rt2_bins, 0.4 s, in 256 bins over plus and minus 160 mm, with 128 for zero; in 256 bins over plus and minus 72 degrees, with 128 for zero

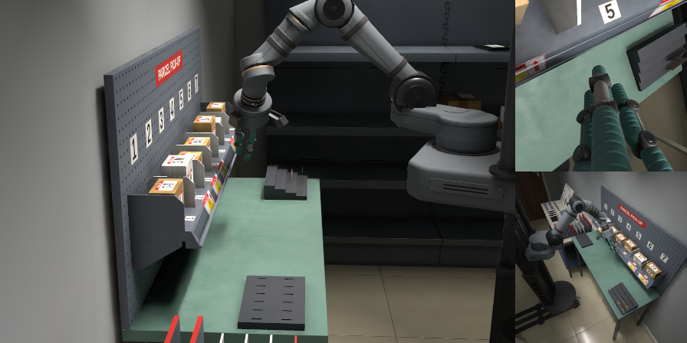R 657 -45 214, 33 -42 -84, 62 -57 53, 22. Camera -175 1602 706, 42 -86 -29, -90 -43 -1

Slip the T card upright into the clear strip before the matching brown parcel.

0 136 41 102 127 140 127 210
